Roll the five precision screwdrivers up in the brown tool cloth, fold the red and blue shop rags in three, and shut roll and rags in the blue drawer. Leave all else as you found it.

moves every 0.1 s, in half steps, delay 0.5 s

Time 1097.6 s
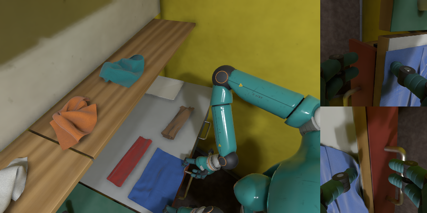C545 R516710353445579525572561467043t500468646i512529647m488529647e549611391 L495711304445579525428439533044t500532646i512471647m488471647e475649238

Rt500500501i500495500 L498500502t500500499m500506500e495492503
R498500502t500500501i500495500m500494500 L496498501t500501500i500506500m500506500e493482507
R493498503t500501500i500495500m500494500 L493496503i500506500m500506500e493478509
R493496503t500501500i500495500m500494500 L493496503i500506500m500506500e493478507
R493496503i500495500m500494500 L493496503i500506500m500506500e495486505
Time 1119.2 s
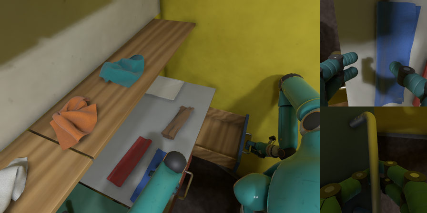C545 R601731393467570563571563467000t500496643i512504646m488499644e629640411 L486690326478597512414475545044t500531645i512470647m488470646e470620252

R520494491
R522494491501502494500
R522494491
R522494491501502494500
R522494489
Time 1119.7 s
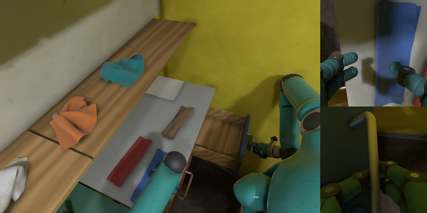C545 R603731393468571563572562467000t500496643i512503646m488499644e630640411 L486690326478597512414475545044t500531645i512470647m488470646e470620252

R517494493
hold
hold
R506496499t500514492i500487493m500490495
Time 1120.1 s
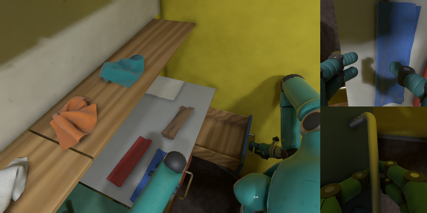C545 R605731391470572563573560466000t500496643i512503646m488499644e631640411 L486690326478597512414475545044t500531645i512470647m488470646e470620252

R504496499t500505498i500495498m500496499
R502496500t500499500i500501500m500501500
R502498500500500498500t500498500i500502500m500502500
Rt500497499i500503499m500503499
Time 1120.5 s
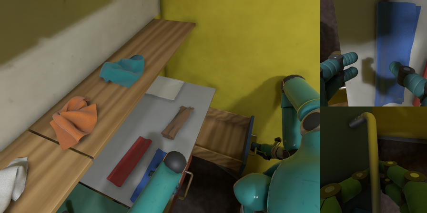C545 R607731391472572563573559466000t500496643i512503646m488500644e631641410 L486690326478597512414475545044t500531645i512470647m488470646e470620252

R500498498t500497499i500503499m500504499
Rt500487501i500514500m500514501
R500498498t500486502i500518500m500516502
R500498498t500489502i500514500m500515502
R503496496t500494501i500505500
R506488489501500504500m500505501
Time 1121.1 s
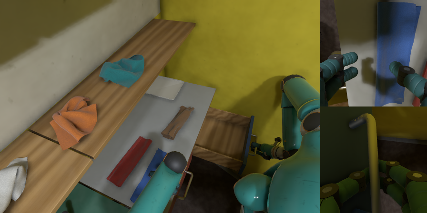C545 R607731391472572563574558466000t500493643i512507646m488502644e631641410 L486690326478597512414475545044t500531645i512470647m488470646e470620252

R509478481503498509500
R512474478502498511500e534500491
R511474480502498511500
R508484487501498508500
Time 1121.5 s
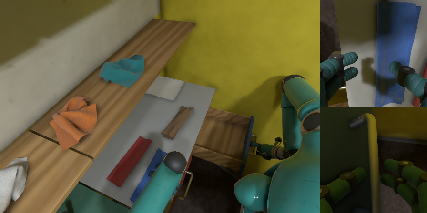C545 R607731390472572563574558466025t500479645i512523646m488518646e631641410 L486690326478597512414475545044t500531645i512470647m488470646e470620252

hold
hold
hold
hold
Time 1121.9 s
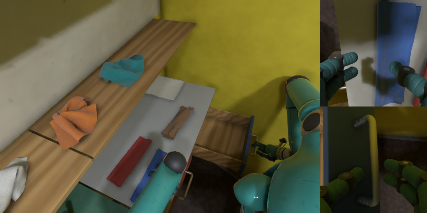C545 R609726386468570564571563467028t500477645i512522646m488521647e635641409 L486690326478597512414475545044t500531645i512470647m488470646e470620252

B500505500
B499513500
B499522500
B499526500
B499525500
B499519500
